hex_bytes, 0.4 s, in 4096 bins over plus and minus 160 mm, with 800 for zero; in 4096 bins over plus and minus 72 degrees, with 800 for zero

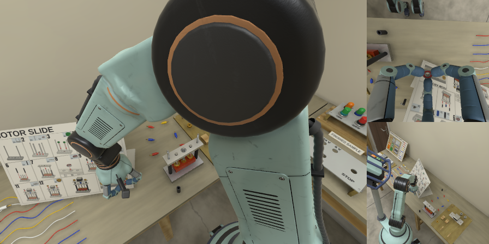R -193 551 228, 0 100 0, -100 0 -9, 16, tips 0 -16 132, 14 7 131, -14 8 131. Base. Camera 696, 0 74 67, 100 0 0

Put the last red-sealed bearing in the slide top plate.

5C24406898018057FFFDD800800800800800800800800800800800800
